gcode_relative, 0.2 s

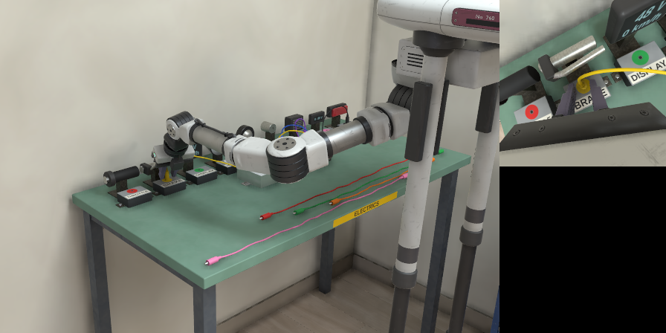R 834 337 53, 55 -15 -83, -25 -97 0, 26. Base. Camera -553 1283 732, 68 -63 -37, -67 -74 1

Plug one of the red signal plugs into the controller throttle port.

G91 G1 X-7.2 Y1.9 Z15.6 A0.2 B0.3 C0.0 S26.4
